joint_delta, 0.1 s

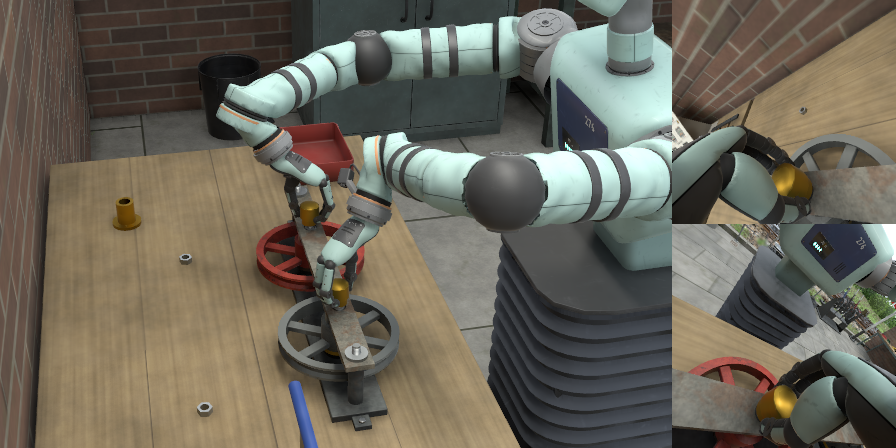R joints 86 38 -65 63 164 -128 -58, 517 -110 120, 0 0 -100, -87 50 0, 24, tips 12 21 104, 19 58 105, 3 56 105. L joints 106 46 -95 108 103 -111 162, 516 111 120, 0 0 -100, -78 -63 0, 28, tips 12 -18 105, 19 -59 105, 3 -57 105. Torso joints 217. Base. Camera 761 1247 970, -18 -83 -53, -98 21 0

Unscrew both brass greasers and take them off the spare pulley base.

R500500500500499500500485t505530488i498477491m501491497 L420574575569335613226505t500503500i500496500m500496500 B500500500
